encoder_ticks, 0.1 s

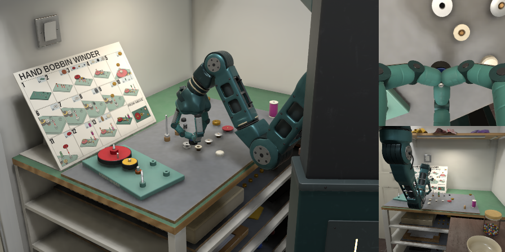R joints -52 23 124 19 -109 163, 301 337 65, 1 1 -100, -16 -99 -1, 1, tips 0 -10 135, 7 4 136, -8 5 136. Torso joints 613. Base. Camera -954 266 664, 91 6 -40, 6 -100 -2
1455,2306,3458,2262,811,3906,1,0,-10,135,7,4,136,-8,5,136,613,0,0,2048

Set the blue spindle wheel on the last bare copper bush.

1386,2346,3397,2269,832,3892,0,0,-6,133,1,0,131,-2,1,131,613,0,0,2048
